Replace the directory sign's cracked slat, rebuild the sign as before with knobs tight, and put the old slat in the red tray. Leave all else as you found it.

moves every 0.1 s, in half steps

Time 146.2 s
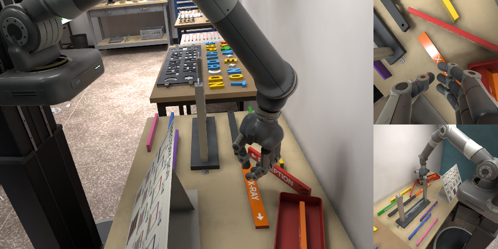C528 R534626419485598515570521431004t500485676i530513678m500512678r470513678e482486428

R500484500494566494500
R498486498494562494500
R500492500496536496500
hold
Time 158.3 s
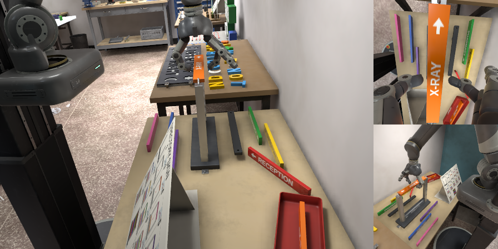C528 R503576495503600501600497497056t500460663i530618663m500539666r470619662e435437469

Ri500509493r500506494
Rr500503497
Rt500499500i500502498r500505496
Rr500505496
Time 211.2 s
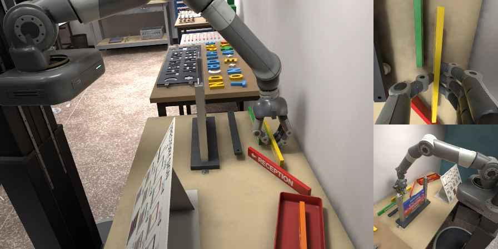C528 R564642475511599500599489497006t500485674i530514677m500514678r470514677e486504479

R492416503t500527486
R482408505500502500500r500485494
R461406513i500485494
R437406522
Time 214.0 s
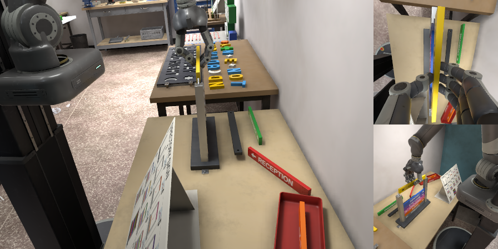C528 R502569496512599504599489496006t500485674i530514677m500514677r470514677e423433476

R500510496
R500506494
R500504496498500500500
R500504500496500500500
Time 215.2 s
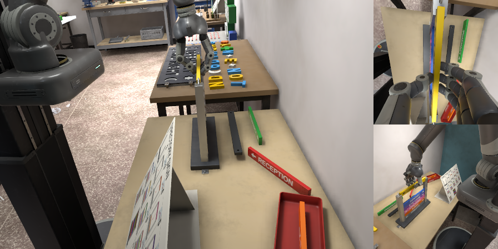C528 R502578495512599500599488496006t500485674i530514677m500514677r470514677e426436481

R500594502
R500592500e558542534
R498568498e544534523
R500542500t500519492i500489496m500487495r500489496e529522510
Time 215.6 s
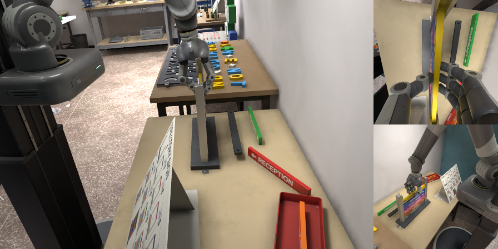C528 R502595496512599500599488497006t500485674i530514677m500514677r470514677e438444488

R500518500t500507498i500496499m500496499r500496499e514510501
R500506498t500499500i500501500m500501500r500501500e506502500
Rt500498500i500502500m500502500r500502500e502500498
Rt500497500i500503500m500503500r500503500
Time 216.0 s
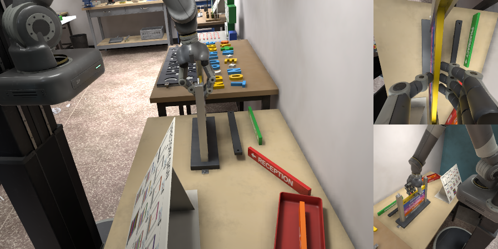C528 R502596495512599500599488497010t500482675i530516678m500516678r470516678e440445489

Rt500496500i500504500m500504500r500504500
Rt500493500i500506500m500507500r500507500
hold
Ri500504500
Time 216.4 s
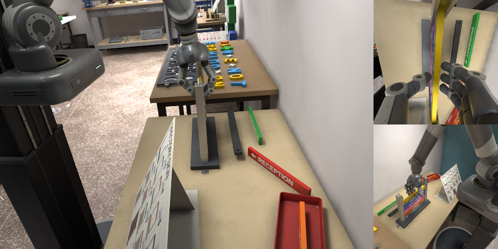C528 R502597495512599500599488496022t500476675i530521678m500522678r470522678e440446489

hold
hold
Rt500499501
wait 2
R500464500
R504430506t500499500i500502500m500502500r500502500
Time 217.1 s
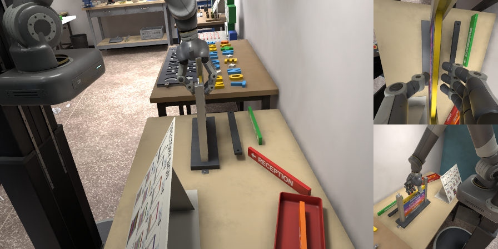C528 R503591496512599500599488496026t500474676i530523678m500523678r470523678e438444488

R526414524
R553422544
R580462555
R596510554
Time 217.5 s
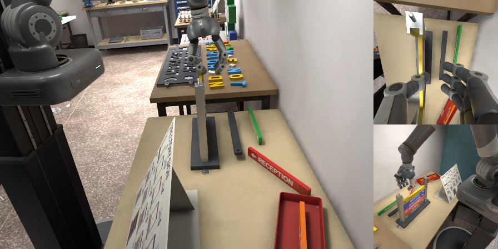C528 R516579505512599500599488496028t500474676i530524678m500525678r470525678e434443489

R593558540500498502500
R586590524
R581602516e585594536
R579602517e578598531
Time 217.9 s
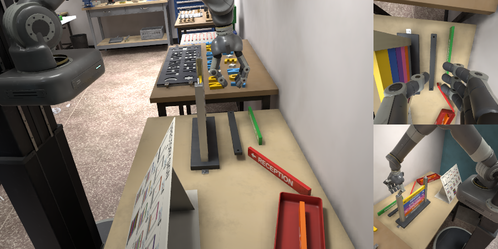C528 R535598511510599499599490497028t500474676i530525678m500525678r470525678e452461498

R579602517500500498500e575602519
R581602516e571608511
R577602517e565612506
R567600515e554612502
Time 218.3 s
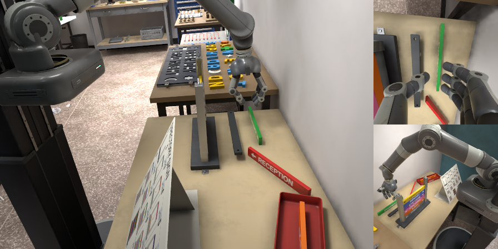C528 R552621515510600499599490497028t500474676i530525678m500525678r470525678e468486502

R543588509
R518570503
R506536500
hold
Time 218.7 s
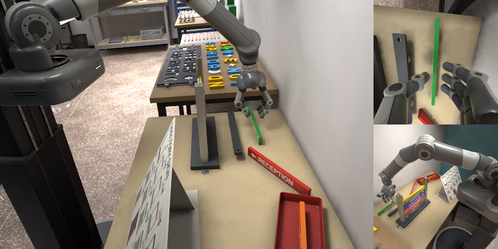C528 R556633516511599499599489497028t500474676i530525678m500525678r470525678e474500502

hold
hold
R500528498
R500552498t500504500i500496500m500496500r500497500
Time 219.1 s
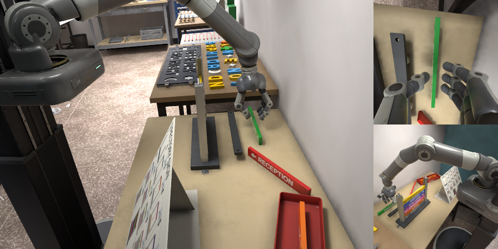C528 R555637516511599499599489497028t500474676i530525678m500525678r470525678e474502501

R500558498t500504499i500498500m500498500r500499500
R502546500t500513495i500494498m500494498r500494498
R500528500t500505500i500495500m500495500r500494500
R500508500r500490501
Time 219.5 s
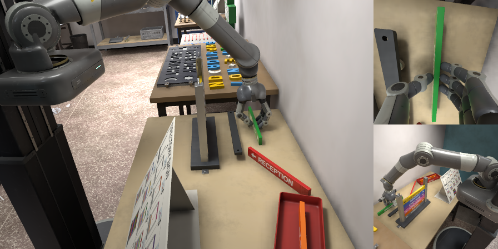C528 R556645516511599499599489497015t500482674i530519677m500519677r470519677e476510501

R498500500502500500500t500500502
Rt500502501i500496500m500496500r500496500
Rt500504500i500496500m500495500r500498499
Rt500501500i500499500m500499500r500498499
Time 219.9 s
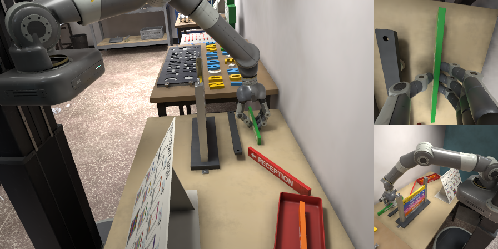C528 R556645516511599500599489497010t500482676i530516678m500515678r470515678e477509501

Rt500513495i500494498m500495498r500491497
Rt500524488i500488495m500489495r500485494
Rt500528485i500486494m500486494r500483493
R500494500t500525487m500488495r500485494
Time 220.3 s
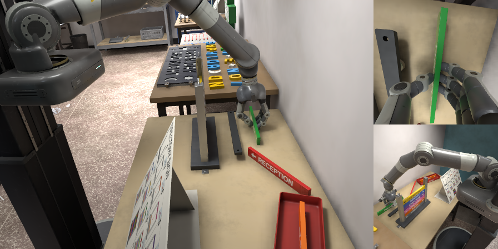C528 R556645516511599500599489497006t500485675i530515677m500514677r470513678e477510501

R500468500t500525487i500485494m500487495r500484494
R500438498
R496414498
R486406495
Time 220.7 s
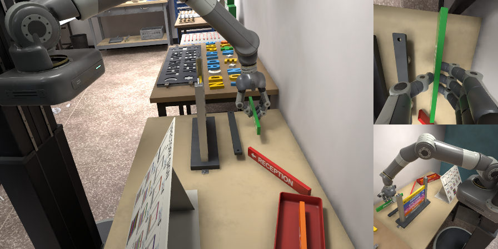C528 R555631515512599500599488497006t500485675i530515677m500514677r470512678e474499501

R467400488t500524488
R449396481m500488495
R440394478500500500500i500486494e443392494
R440394476t500523488r500485494e439396488
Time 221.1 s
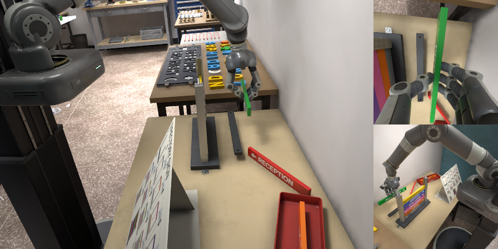C528 R544608511513599501599487497006t500485675i530515677m500514677r470512678e464476499

R440396476500502502500e436402480
R440396476e434410476
R438396476500500502500e428416473
R438394478
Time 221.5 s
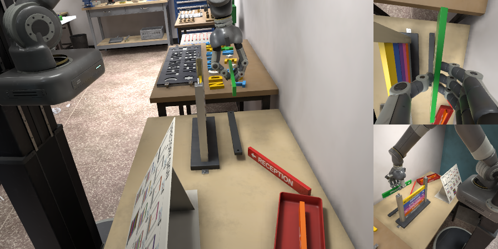C528 R531585506513599502599487496006t500485675i530515677m500514677r470512678e449455493

R440394478500500502500
R440396476
R432404475
R424418471500500502500
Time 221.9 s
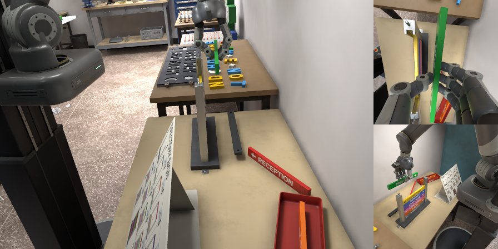C528 R516563501513599503599487496006t500485675i530515677m500514677r470512678e431439483

R418456470
R420496469
R448528479
R479540491
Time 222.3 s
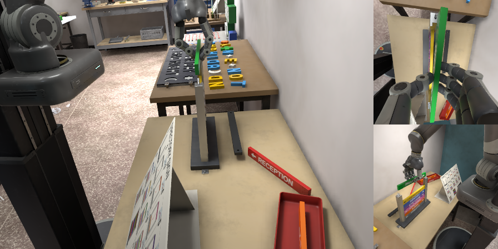C528 R502563496513599503599487496006t500485675i530515677m500514677r470512678e419432473

R496530498
hold
hold
hold
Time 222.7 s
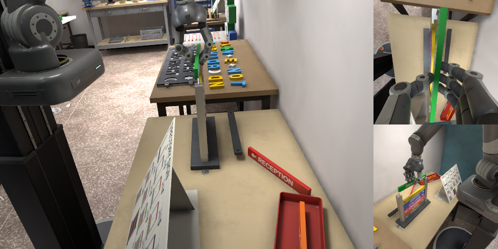C528 R502566496513599503599488496006t500485675i530515677m500514677r470512678e421433475

R500508500502496500500
R500514500502494500500
R500516500500496500500
R500514500
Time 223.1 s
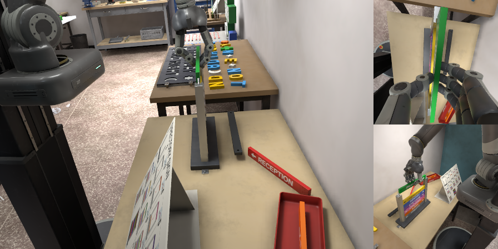C528 R502569496512599504599488499006t500485675i530515677m500514677r470512678e423433476

R500510498
R500504494
R500502494
R500504498498500500500
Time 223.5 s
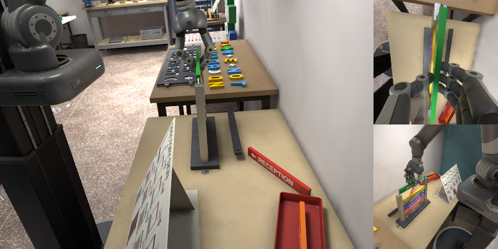C528 R502570495512599504599488499006t500485675i530515677m500514677r470513678e423434476

R500512502494500500500
R500514502
R500510502498500500500
hold
